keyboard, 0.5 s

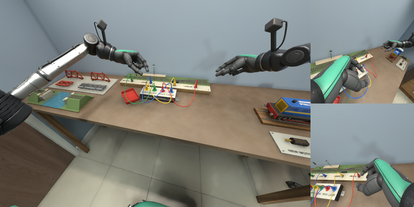R 273 234 441, -70 65 29, 41 4 91, 14, tips 15 27 124, 16 67 125, 7 44 74, -10 40 66, -21 39 59. L -65 212 445, 62 62 -49, -60 -2 -80, 14, tips 15 -27 125, 15 -67 126, 7 -44 74, -10 -40 66, -21 -39 60. Base. Head 15 31. Camera 417, -4 68 73, 100 6 0

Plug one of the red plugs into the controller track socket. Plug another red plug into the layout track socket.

esc
